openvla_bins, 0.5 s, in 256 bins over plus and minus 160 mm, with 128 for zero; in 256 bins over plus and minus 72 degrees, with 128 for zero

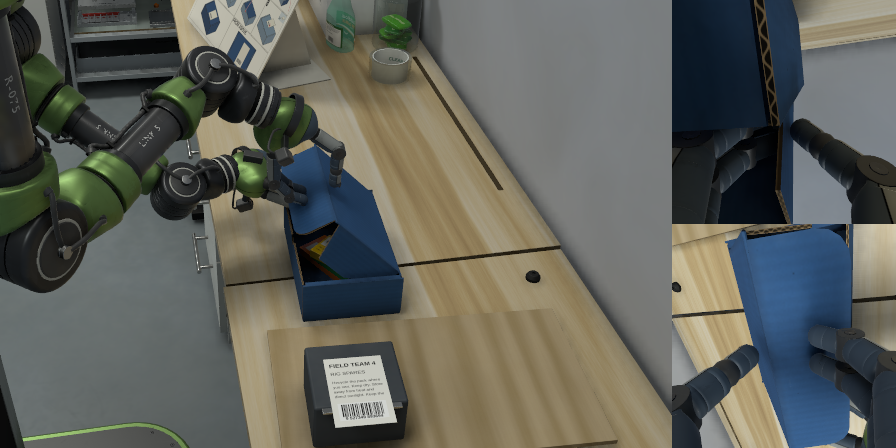R -29 -57 1312, 37 70 61, -92 36 15, 36, tips 0 -27 145, 12 26 146, -12 26 146. L -27 -65 1473, 97 17 15, 2 -74 67, 6, tips 0 13 146, 12 -12 147, -12 -8 144. Base. Camera 922, 3 -80 -60

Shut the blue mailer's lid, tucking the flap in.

128 129 128 128 128 128 72 128 128 128 128 128 128 128 128 128 79 109 138 129 114 117 60 128 135 127 128 121 128 128 118 129 128 128 128
